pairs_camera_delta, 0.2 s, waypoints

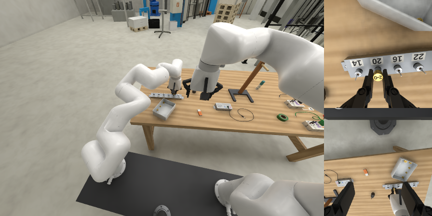R 177 -61 527, 0 64 77, -98 -15 13, 89. L 105 -142 948, 0 63 77, -98 -15 13, 19. Camera 701, 0 -64 -77

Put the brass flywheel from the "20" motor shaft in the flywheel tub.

L: position x=+0 y=-6 z=-7 rotation rx=+0.0 ry=+0.0 rz=-0.1 grip=-19
